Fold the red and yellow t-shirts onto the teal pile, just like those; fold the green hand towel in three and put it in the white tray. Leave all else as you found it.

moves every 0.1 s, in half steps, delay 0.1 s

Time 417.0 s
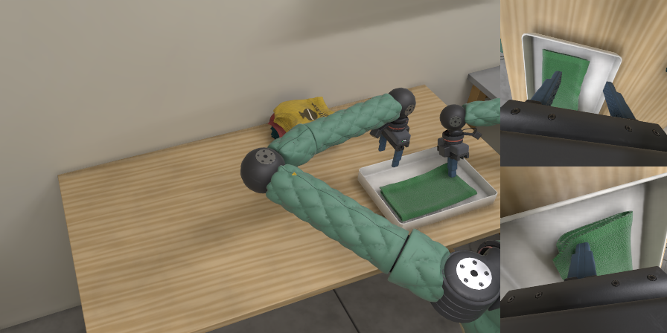C543 R676842600512594468533466412000e789758592 L610801578500600500465500594071e509743503

R490500521e475500509
R492500518 Le503506505
R492500518e479504509
R492498518e480510511
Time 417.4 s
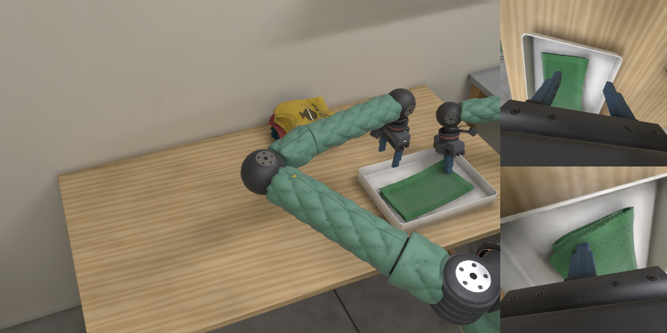C543 R675842604512594468533466412000e786756593 L610801578500600500465500594071e509743503

R494504511
R494494511
R497492507 L499502496
R497478505
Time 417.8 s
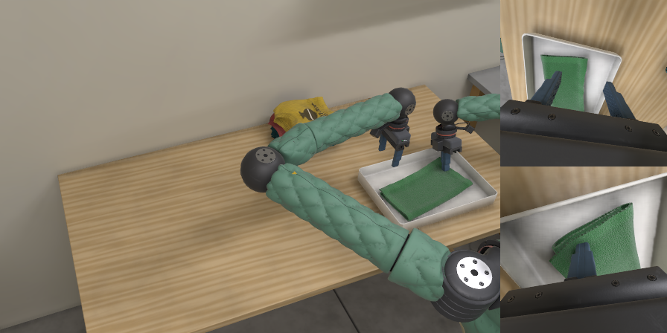C543 R673843607512594468533466412000e785757594 L610801578500600500465500594071e509743503

R498462500
R501450496
R502438491e500476498
R503438487
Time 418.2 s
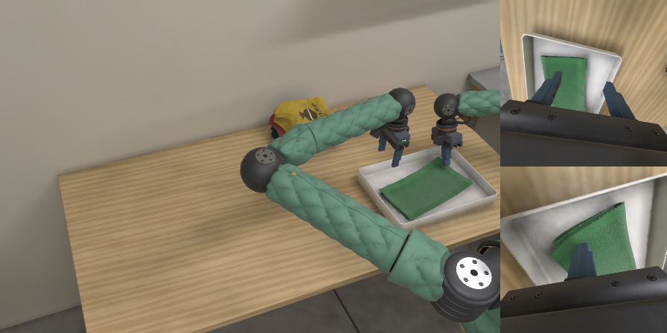C543 R673834608512594468533466412000e786753593 L610801578500600500465500594071e509743503

R502454489
hold
hold
hold
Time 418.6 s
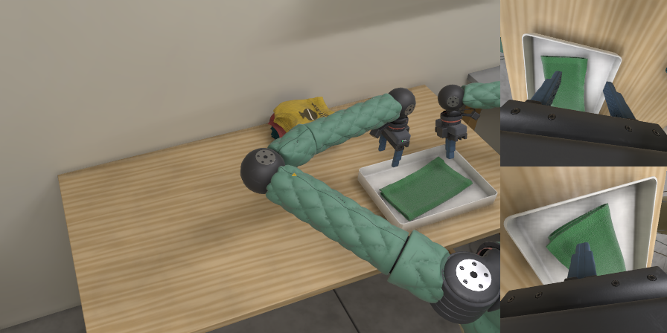C543 R674827606512594468533466412000e787751592 L610801578500600500465500594071e509743503

R503484495504498501540 L500492492500500500540
R507466492509498502540 L501484485
R514446489513500505540 L502474479
R517434486516500507540e531472483 L500468473
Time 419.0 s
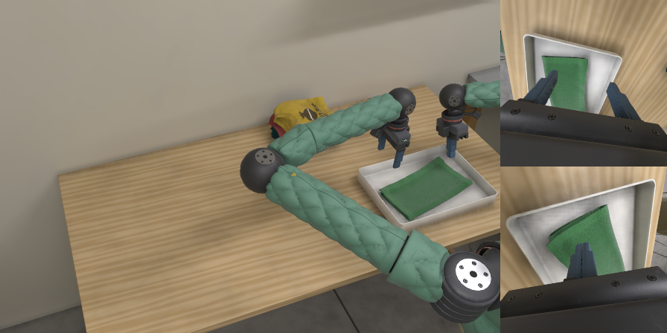C543 R675823606511595472534470411020e791748590 L610799577500600500465500594104e509742501

R521432483518500506540e535468480 L502468471
R523432483518500506540 L502470473
R524436480516500507540 L500474473
R526434480513500505500 L500474473
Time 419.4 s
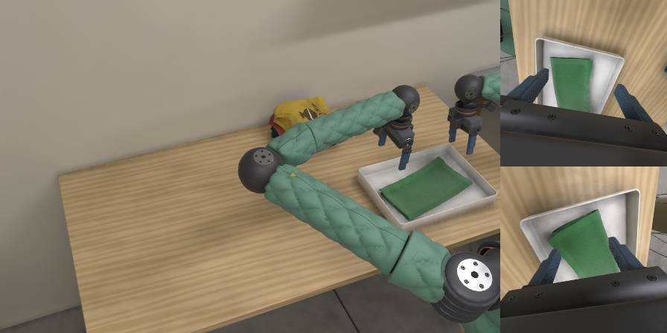C543 R680809602506599485535483408099e801742584 L611793571500600500465500594110e507739499

R527436476511500504500 L502476471
R529438473509500504500e528482478 L502476471
R533440472509500502500e533480474 L502478471
R532442470509500502500e531484475 L502478473
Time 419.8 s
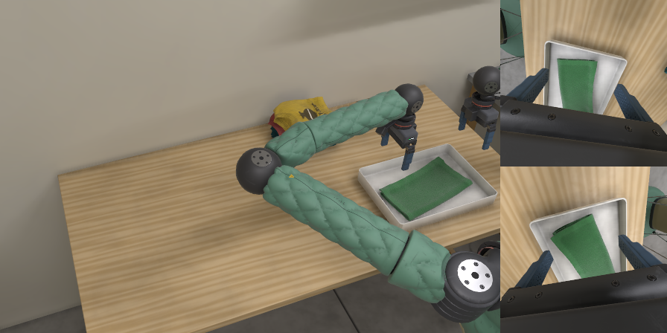C543 R687795597502600494536493407110e810737577 L611788565500600500465500594110e506737496

R530448471509500502500e530492477 L503482475
R527454474507500503500e526494480 L502484479
R520468481504500501500 L500490484
R515478484502500502500 L499492488
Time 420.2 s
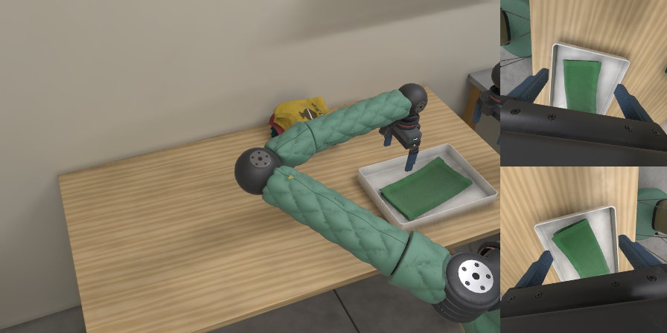C543 R692786592500600499536499407110e817735572 L612785561500600500465500594110e505735494

R508486490 L498496492
hold
hold
hold
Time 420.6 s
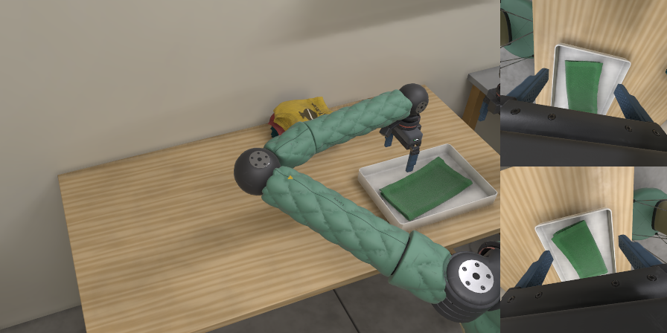C543 R694785591500600499536499407110e818736571 L612785560500600500465500594110e505735494

R498498498502500500500
hold
hold
R499496496
hold
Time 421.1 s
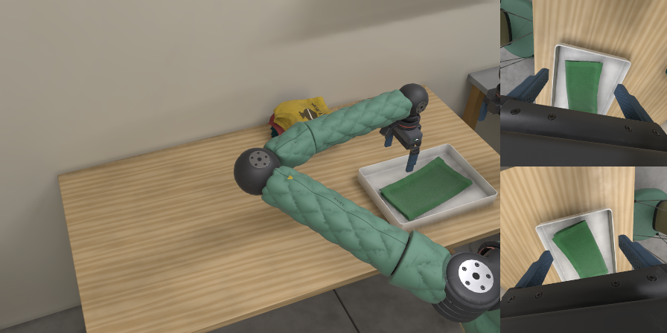C543 R694785591500600500536500407110e818736571 L612785560500600500465500594110e505735494

hold
hold
hold
hold
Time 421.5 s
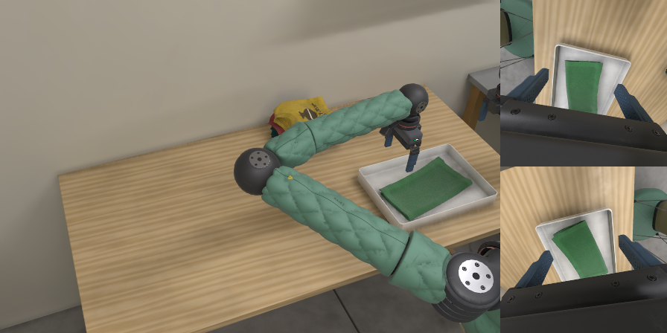C543 R694785591500600500536500407110e818735571 L612785560500600500465500594110e505735494

hold
hold
hold
hold
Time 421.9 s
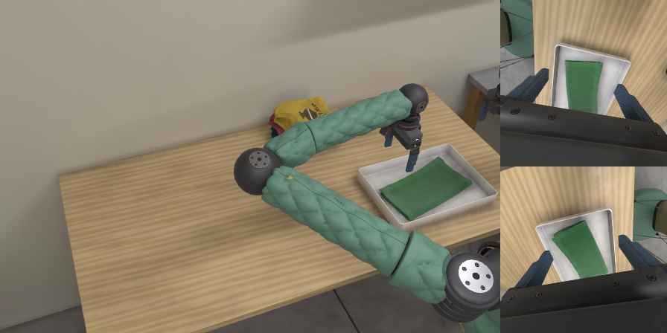C543 R694785591500600500536500407110e818735571 L612785560500600500465500594110e505735494

done
